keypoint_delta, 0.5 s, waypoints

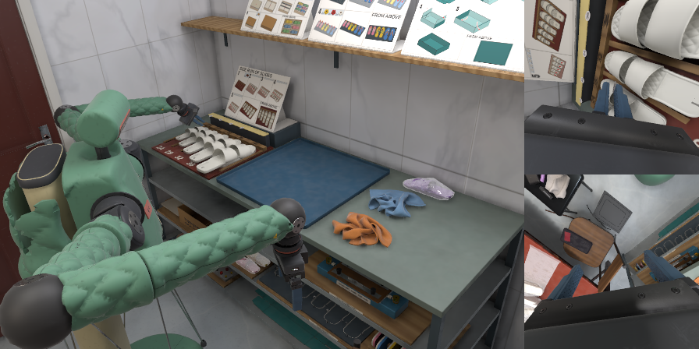R 9 768 797, 0 100 0, -23 0 97, 110. L -397 891 2203, 50 73 46, -54 68 -50, 10. Base. Camera 1043, -4 49 87, 100 8 0

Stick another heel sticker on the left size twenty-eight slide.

R500500500 L407533534486512487489517489 B500500500
